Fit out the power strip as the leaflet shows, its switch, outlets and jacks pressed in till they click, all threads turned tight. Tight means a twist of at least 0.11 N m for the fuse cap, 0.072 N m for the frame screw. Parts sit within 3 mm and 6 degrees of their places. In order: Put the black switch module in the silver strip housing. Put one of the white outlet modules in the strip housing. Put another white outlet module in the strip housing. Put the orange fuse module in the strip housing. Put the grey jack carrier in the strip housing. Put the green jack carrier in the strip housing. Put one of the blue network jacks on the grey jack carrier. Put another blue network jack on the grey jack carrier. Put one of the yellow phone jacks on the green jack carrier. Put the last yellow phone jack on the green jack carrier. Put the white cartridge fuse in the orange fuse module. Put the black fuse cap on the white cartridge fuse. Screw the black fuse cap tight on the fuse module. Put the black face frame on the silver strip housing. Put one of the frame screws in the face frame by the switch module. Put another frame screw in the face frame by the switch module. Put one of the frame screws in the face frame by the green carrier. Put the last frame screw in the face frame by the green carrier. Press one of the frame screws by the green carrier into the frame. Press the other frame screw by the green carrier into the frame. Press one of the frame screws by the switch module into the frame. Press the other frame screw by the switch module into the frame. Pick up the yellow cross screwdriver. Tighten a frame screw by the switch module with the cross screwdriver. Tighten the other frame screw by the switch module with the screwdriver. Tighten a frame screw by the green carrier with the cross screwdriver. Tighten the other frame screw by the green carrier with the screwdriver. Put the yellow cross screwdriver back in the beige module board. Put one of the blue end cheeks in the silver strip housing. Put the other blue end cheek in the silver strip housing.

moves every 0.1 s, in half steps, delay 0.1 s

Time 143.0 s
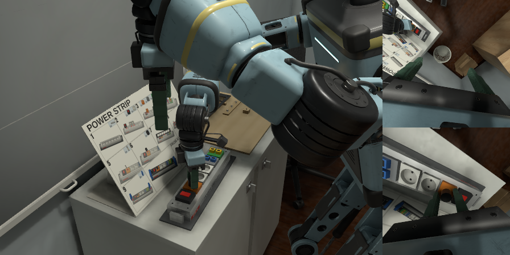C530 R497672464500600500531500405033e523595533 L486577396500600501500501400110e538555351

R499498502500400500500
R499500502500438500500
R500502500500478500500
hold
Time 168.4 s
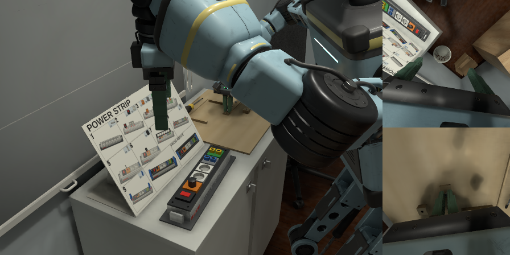C530 R536682596500600500410500544008e596582608 L486577396500600501500501400110e538555351

R499422497
R496410489501500498500
R484432459
R471462426
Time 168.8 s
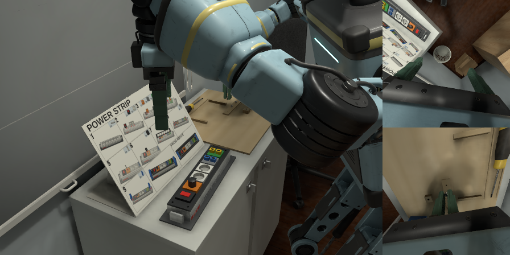C530 R535665594500600501410500544008e601575608 L486577396500600501500501400110e538555351

R463486406500500500500
R461496401
R462502399e432534489
R464502400e427530485
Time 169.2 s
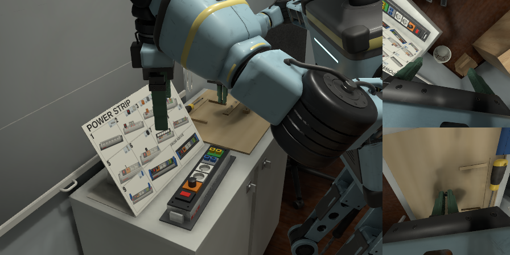C530 R528662574500600500410500544008e593581607 L485577396500600501500501400110e538555351

R460498398e424536478
R463500398
R464502400
R462500399
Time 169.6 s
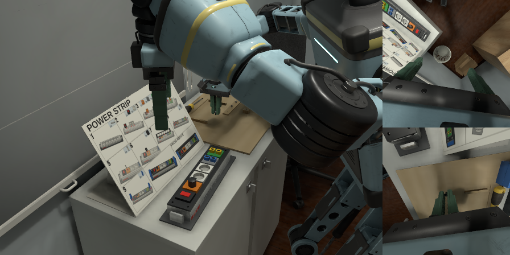C530 R520662552501600501410500544008e576589603 L486577396500600501500501400110e538555351

R463500402499502502500
R462500399
R461500401e421524437
R463500402
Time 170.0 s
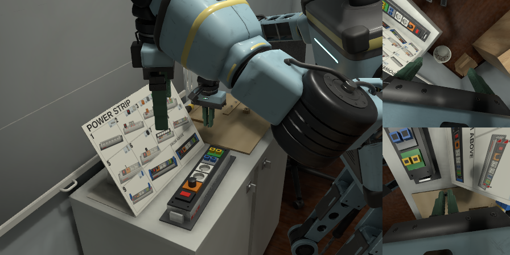C530 R511663530500600500410500544008e559597592 L486577396500600500500500400110e538555351

R464500400
R464500400
R464498400
R464500400
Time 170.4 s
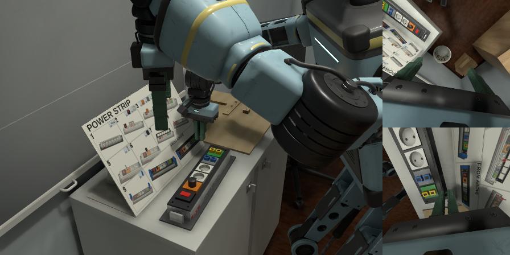C530 R503662508500600501410500544008e543602575 L486577396500600500500500400110e538555351

R463500402
R463500402
R463500402
R464500400
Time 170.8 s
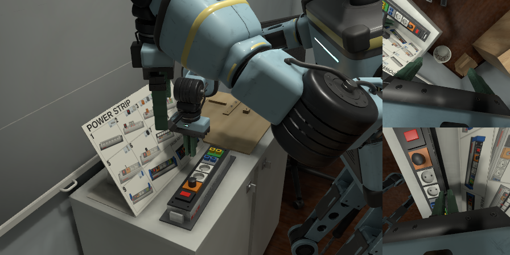C530 R495663486500600501410500544008e532604555 L486577396500600500500500400110e538555351

R462500399
R464500400
R465500403
R465504407
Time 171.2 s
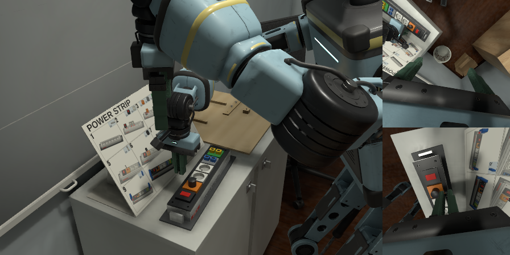C530 R487663464500600501410500544008e526604532 L486577396500600501500501400110e538555351

R472516429
R483528456
R492530480
R496524494
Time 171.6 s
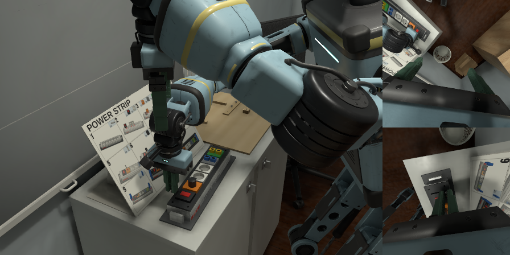C530 R482667450500600501410500544008e526603512 L486577396500600501500501400110e538555351

R498516499
R500510500
R500506500
hold
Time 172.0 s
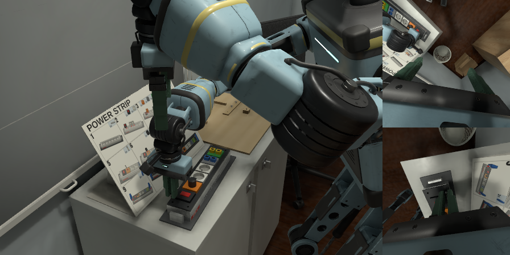C530 R482670450500600500410500544008e527604510 L486577396500600501500501400110e538555351

hold
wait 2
R499502497
R501504494499500497500
R503510495
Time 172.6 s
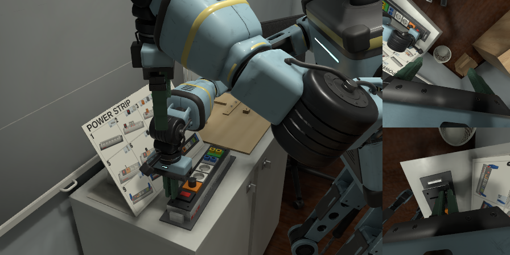C530 R482671449500600500410500544008e527604510 L486577396500600501500501400110e538555351

R502514496
R500514500
R500512500
R500512500
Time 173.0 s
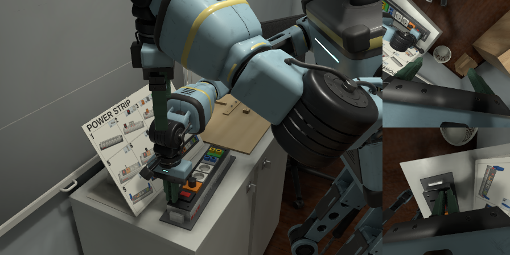C530 R482673449501600500410501544008e528605508 L486577396500600501500501400110e538555351

R500512500
hold
hold
hold
R500504500500528500500
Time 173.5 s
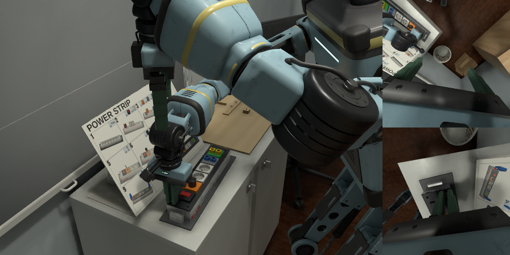C530 R482675449501600500410501544008e528606508 L486577396500600501500501400110e538555351

R499504502500558500500
R499504502500568500500
R499504502500564500500
R501504503502542501500
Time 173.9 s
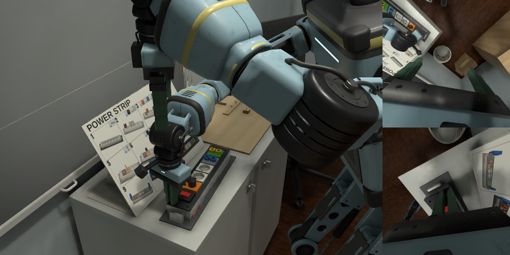C530 R482675449501600500430501571008e528607508 L486577396500600501500501400110e538555351

hold
hold
hold
hold
R499502502501500498510
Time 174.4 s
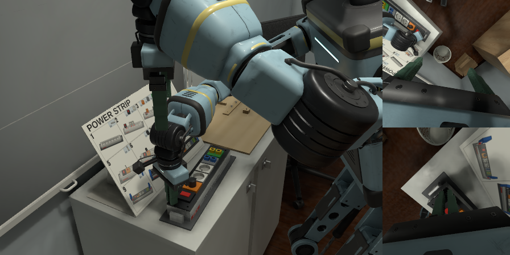C530 R482675449500600500444500583008e529607508 L486577396500600501500501400110e538555351

R499502502501500498506
R500500500
hold
R502494501
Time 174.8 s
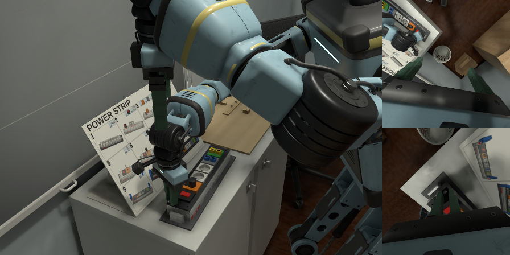C530 R482675449501600500444500583014e529607508 L486577396500600501500501400110e538555351

R501474503
R504454511
R515456543500498500500
R528472576498496499500
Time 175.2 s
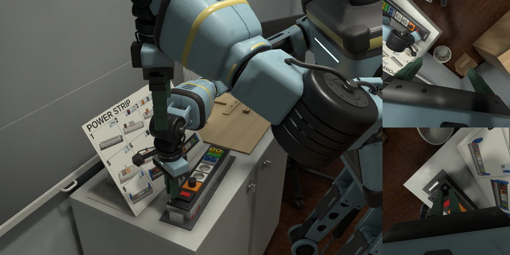C530 R483668451500600500444500583014e527605511 L486577396500600501500501400110e538555351

R535486597498496499500
R539496603500496500500
R541502604501496498500
R540502602501496498500
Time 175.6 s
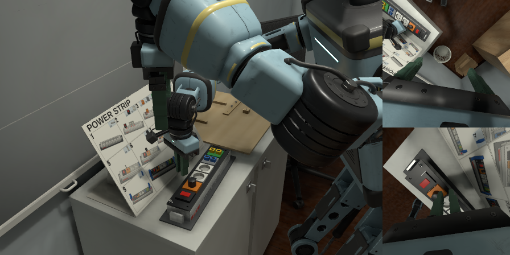C530 R490665472500600500441500581014e527607535 L486577396500600501500501400110e538555351

R540502602501494498500
R541502602501494498500
R541502604501496498500
R540502602501496498503
